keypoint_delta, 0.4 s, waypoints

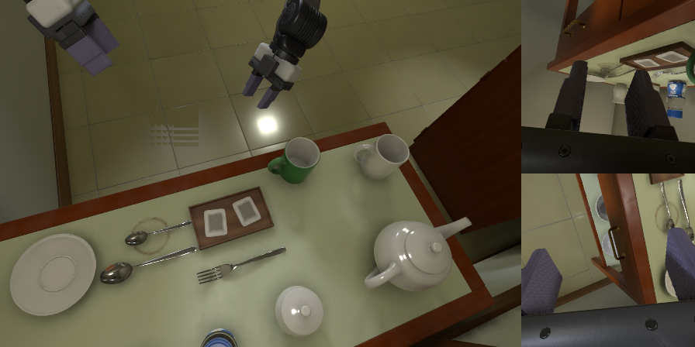R -236 390 397, 51 81 -28, 21 -43 -88, 94. L 45 516 429, -45 77 -45, 73 2 -69, 36. Base. Camera 635, 9 90 42, 99 -10 0

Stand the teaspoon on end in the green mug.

R500500500500499499500499499 L506511501498497497499498498 B500500500
